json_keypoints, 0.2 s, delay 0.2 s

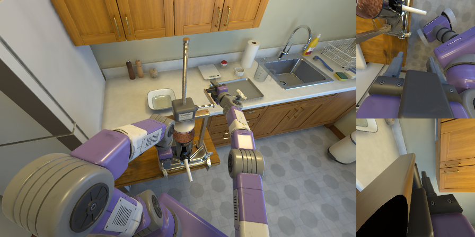R 736 249 385, 68 72 -17, 12 12 99, 32. L 247 237 345, -1 -1 -100, -71 -71 1, 64. Camera 38 43 967, 53 33 -78, 53 -85 0
{"right": {"points": [655.2, 162.9, 405.3, 733.2, 245.8, 359.3, 739.6, 251.9, 410.3]}, "left": {"points": [247.4, 238.0, 465.1, 217.0, 207.4, 345.5, 276.3, 266.9, 344.8]}}

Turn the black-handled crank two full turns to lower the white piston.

{"right": {"points": [629.2, 135.2, 505.7, 707.3, 218.7, 463.2, 712.9, 223.9, 506.5]}, "left": {"points": [244.3, 236.1, 465.9, 214.2, 205.6, 346.2, 273.5, 265.1, 345.6]}}
